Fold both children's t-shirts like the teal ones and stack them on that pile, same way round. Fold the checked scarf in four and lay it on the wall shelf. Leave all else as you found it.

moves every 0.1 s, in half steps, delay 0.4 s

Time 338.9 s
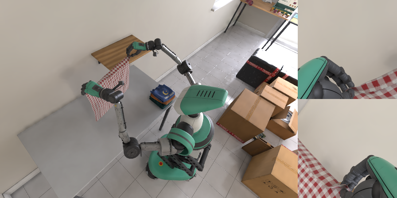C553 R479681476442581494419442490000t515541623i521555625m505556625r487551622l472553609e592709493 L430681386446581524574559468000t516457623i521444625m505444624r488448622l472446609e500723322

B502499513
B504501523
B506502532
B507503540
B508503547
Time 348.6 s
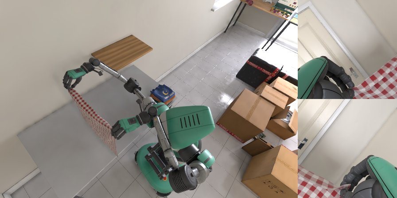C553 R401690404458577452449436442000t515541623i521555625m505556625r487551622l472553609e492726450 L479690335444577469567564537000t516457623i521444625m505444624r488448622l472446609e560680282

hold
hold
hold
hold
hold
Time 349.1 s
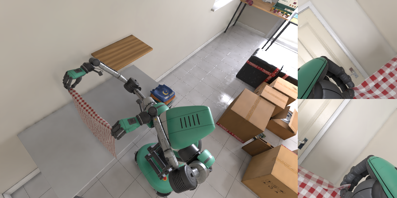C553 R401690404458577452449436442000t515541623i521555625m505556625r487551622l472553609e492726450 L479690335444577469567564537000t516457623i521444625m505444624r488448622l472446609e560680282

hold
hold
hold
hold
hold
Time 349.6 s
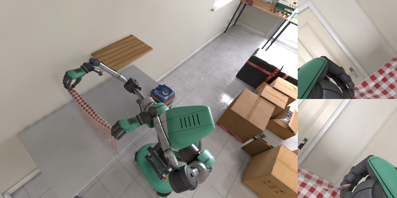C553 R401690404458577452449436442000t515541623i521555625m505556625r487551622l472553609e492726450 L479690335444577469567564537000t516457623i521444625m505444624r488448622l472446609e560680282

hold
hold
hold
hold
hold
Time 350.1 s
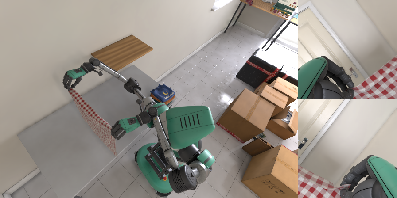C553 R401690404458577452449436442000t515541623i521555625m505556625r487551622l472553609e492726450 L479690335444577469567564537000t516457623i521444625m505444624r488448622l472446609e560680282

hold
hold
hold
hold
hold
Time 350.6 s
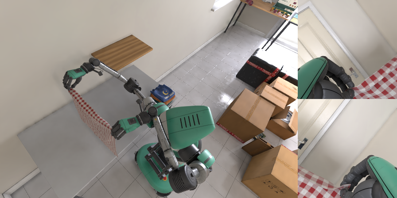C553 R401690404458577452449436442000t515541623i521555625m505556625r487551622l472553609e492726450 L479690335444577469567564537000t516457623i521444625m505444624r488448622l472446609e560680282

hold
hold
hold
hold
hold
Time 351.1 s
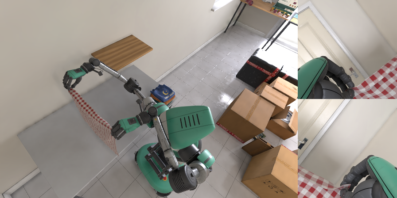C553 R401690404458577452449436442000t515541623i521555625m505556625r487551622l472553609e492726450 L479690335444577469567564537000t516457623i521444625m505444624r488448622l472446609e560680282

hold
R500500498 L500500498
R495506491 L495506491
R486514482 L488514483500500502500
R477524472498500502500 L479524472
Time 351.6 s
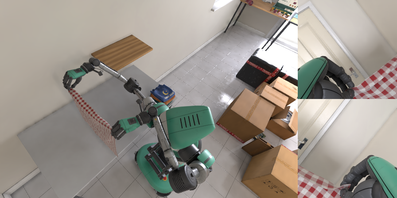C553 R401690404458577452449436442000t515541623i521555625m505556625r487551622l472553609e492726450 L479690335444577469567564537000t516457623i521444625m505444624r488448622l472446609e560680282

R471532465 L472530463
R470534463498500502500 L470532461500500502500
R468534461 L470532463
R468534463498500502500 L470534463498500504500e498516480
R468534463496500504500 L468534463498500504500e500514480
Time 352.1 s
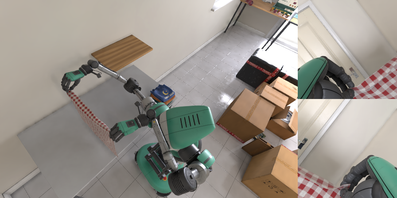C553 R397694399457576451450435443000t515541623i521555625m505556625r487551622l472553609e491726450 L475694330443576469567565536000t516457623i521444625m505444624r488448622l472446609e559683278

R469534465496500504500 L468534463498500504500
R470536463496500504500 L468534463498500504500
R468536463 L470536463498500504500
R467536465498500502500 L470534463498500504500
R469534465496500504500 L470536463497500506500e497518486
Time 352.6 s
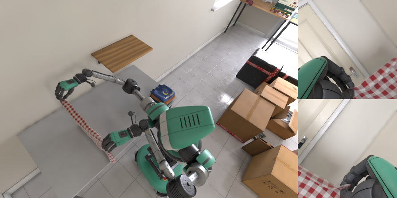C553 R388704389456574449451433444000t515541623i521555625m505556625r487551622l472553609e488727447 L466704320441574468565567536000t516457623i521444625m505444624r488448622l472446609e558688271

R471536465496502504500 L469538465e495518489
R473540467496500504500 L471538467498500504500e495520487
R473540469498500504500 L473538467498500504500e493524487
R473542469498500504500 L473542467498500504500e491524491
R473544467496500504500 L473544467497500506500e493524489
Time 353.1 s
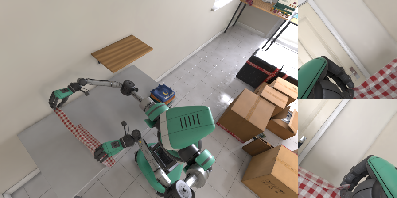C553 R380713379454572447453430446000t515541623i521555625m505556625r487551622l472553609e485728444 L458713311439571466563570534000t516457623i521444625m505444624r488448622l472446609e557693268

R473546469496502504500 L475544469e491524493
R475544469 L475546471500500504500e491526493
R475546471498500504500 L475546471498500504500e490524495
R475546471496500504500 L475546471498500504500
R475544471496500504500 L475544469497500506500
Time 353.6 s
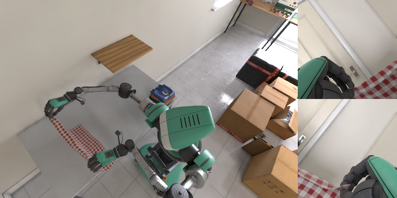C553 R371726369452568444455427449000t515541623i521555625m505556625r487551622l472553609e479731437 L450725301436568465560573532000t516457623i521444625m505444624r488448622l472446609e555700264

R477546472498500504500 L477548472497500506500
R477546472498500504500e484540460 L477548472
R477546472496500504500e484546454 L477548472498500504500
R477550474496502504500e485546452 L477546472497500506500
R477546474496502504500e487542446 L477548472497500506500
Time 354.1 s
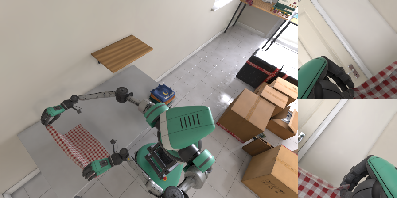C553 R365737362450565443457424451000t515541623i521555625m505556625r487551622l472553609e475735431 L443737294433565464557576531000t516457623i521444625m505444624r488448622l472446609e553706263

R477546474496500504500e486536438 L479548474498500504500
R477546474498500504500 L479546474498500504500
R477550474498500504500 L479550474497500506500e487530509
R478546476496502504500 L479548474497500506500
R482536480498502504500 L484538480
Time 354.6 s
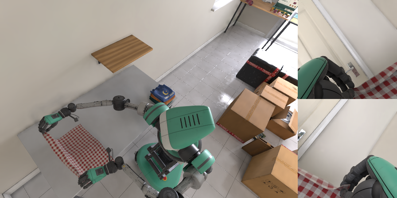C553 R358751354448561440460421454000t515541623i521555625m505556625r487551622l472553609e470748414 L436751285431561462554579530000t516457623i521444625m505444624r488448622l472446609e549717263

R487524487e484454420 L489526485500500502500
R497512492e486454438 L495512491500500502500e498522498
R503504494500500500500e496478476 L500504498
Re498496496
hold
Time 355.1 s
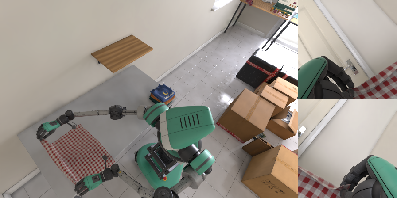C553 R352763347446557439462418457000t515541623i521555625m505556625r487551622l472553609e466746395 L430763279428558461551581528000t516457623i521444625m505444624r488448622l472446609e546724265

hold
hold
hold
hold
L502498498
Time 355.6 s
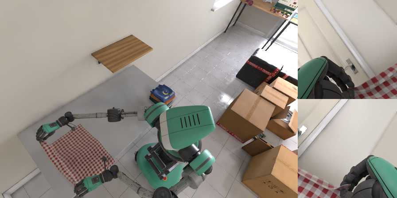C553 R352765346446557438462418457000t515541623i521555625m505556625r487551622l472553609e466743391 L429765278428558461550582528000t516457623i521444625m505444624r488448622l472446609e546726264

hold
hold
L500498500
hold
R501498506e499510512 L502496504
R505492515e505540547 L509492511
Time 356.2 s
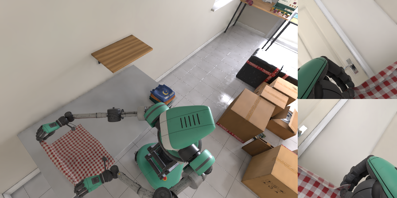C553 R352765346446557439462418457000t515541623i521555625m505556625r487551622l472553609e466743391 L430765278428558461550582528000t516457623i521444625m505444624r488448622l472446609e547726264

R514488520500498498500e514556578 L518486520500500498500
R527484529e519548590 L527482531
R533482535502496498500e524528583 L532480539500500498500
R534478538502496498500 L536482542502500496500
R535488536502496496500 L536490540
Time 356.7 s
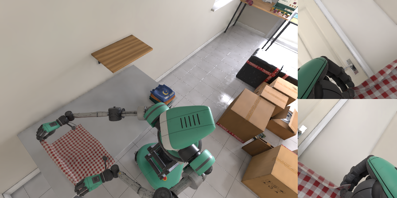C553 R353763349446558439462419456000t515541623i521555625m505556625r487551622l472553609e468750400 L431763280428558461551581528000t516457623i521444625m505444624r488448622l472446609e547725263

R533492535 L532494537500498496500e500486504
R532496537502496498500 L532498537500500496500e497486506
R532500537504494496500e522504542 L534500540502500496500
R532506537504494496500e522508536 L534506540503500494500
R532512537504494496500e523508534 L532512539503500494500
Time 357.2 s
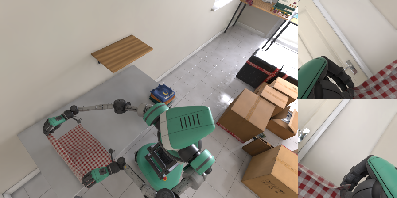C553 R361760358449561439461420454000t515541623i521555625m505556625r487551622l472553609e473754417 L440760290430560462553580529000t516457623i521444625m505444624r488448622l472446609e548722262

R534518538504492496500e523508532 L532520539503500494500
R532522539504492496500e523508528 L532524539503500494500
R532526537504492496500e522512524 L532526537502500496500
R531528535504492496500 L531528535502500496500
R529530533504492496500 L529530533503500494500
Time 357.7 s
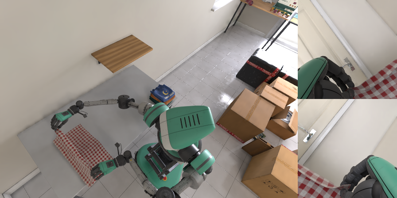C553 R371762369454565439461424448000t515541623i521555625m505556625r487551622l472553609e481755432 L450762301433564463557577531000t516457623i521444625m505444624r488448622l472446609e547721264

R527528533504492496500e519514514 L527530531503500494500
R525532531504492496500e517516508 L525532529503500494500
R523538528504492496500e513510507 L523536528503500494500
R523540526504492496500 L523538526502500496500e493538509
R523542526504492496500 L524542524502500496500e498556504
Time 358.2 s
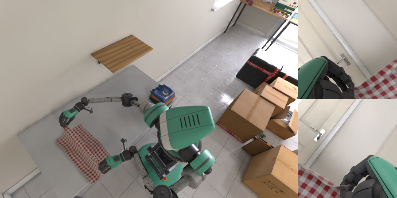C553 R378769378460568438463427443000t515541623i521555625m505556625r487551622l472553609e485757437 L458769310436568464560574532000t516457623i521444625m505444624r488448622l472446609e545724266

R522542524504492498500 L522544524503500494500e500560504
R520542522504492498500 L520544524502500496500e501558506
R520544522504494496500 L520544522502500496500e503558508
R518544522504494498500 L518544520e507558509
R516542520502494498500 L516542518502500498500e507556511
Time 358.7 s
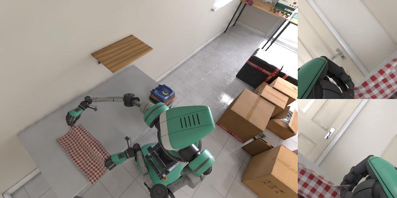C553 R385780386467571438465430438000t515541623i521555625m505556625r487551622l472553609e489760439 L464780318439571466563570534000t516457623i521444625m505444624r488448622l472446609e543733269

R513534515502496498500 L515534516e507544509
R509524509 L509524509e505530507
R506510505 L506512505
L502504500500500498500
hold
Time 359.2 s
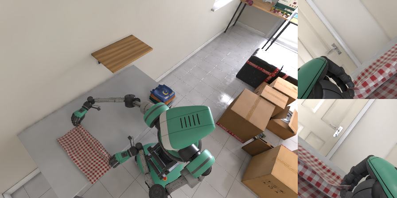C553 R390793392471574439468433433000t515541623i521555625m505556625r487551622l472553609e491764439 L470793324441574468565568535000t516457623i521444625m505444624r488448622l472446609e545751271

hold
hold
hold
R500502500 L502502502
R500504502502498500500 L502506502e506518503
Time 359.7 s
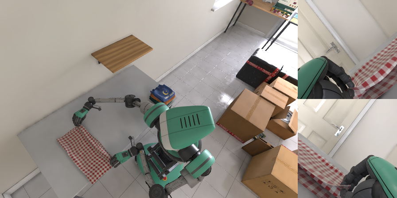C553 R391795392472574439468433433000t515541623i521555625m505556625r487551622l472553609e491764439 L470794324441574468565567535000t516457623i521444625m505444624r488448622l472446609e545752272

R502508504 L502512502e510528503
R501510506 L504516502e510526503
R504512504502500498500 L506516505e508524505
R504510504 L503514506500500502500e508524505
R502510504 L504512504e508522505
R502508502 L502508504e508518503
hold
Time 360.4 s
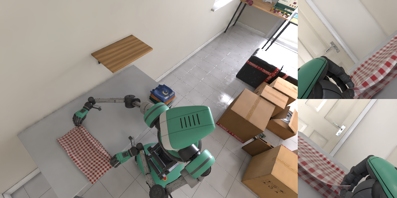C553 R391797393472575440468434432000t515541623i521555625m505556625r487551622l472553609e491764438 L471797325441574468565567535000t516457623i521444625m505444624r488448622l472446609e547758272

L500502500
hold
hold
hold
hold
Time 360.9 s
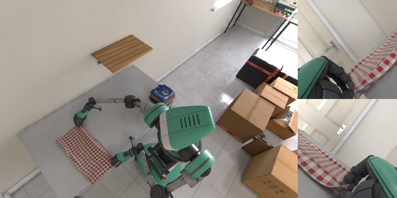C553 R392799394473575440468434432000t515541623i521555625m505556625r487551622l472553609e491765438 L471800326441574468565567536000t516457623i521444625m505444624r488448622l472446609e548762273

R500496502t501504499i500496499r500501500 L502496500t500497499m499500501
R500492502t501500500i500499499m500501500r500504500l500503500 L502494500t500501500i499501499m499499501r500497500l500497500
R500490500t500490501i500508500m499508500r500511500l500510500 L500494500t500511502i500493500m500492502r500492499l500489500
R500492500t500493501i500505500m499504500r500508500l500505500 L500494500t500509502i500497500m500497501r500492500l501494500
R500494500t499489502i500510501m500508501r500511500l500508500 Lt500513502i500491501m500493501r500491500l500492500
Rt500491501i500508501m500507501r500509500l500508500 L500498500t499510500i500492500m500493500r500490501l500492500
Ri500507500 Li500493500r500492500
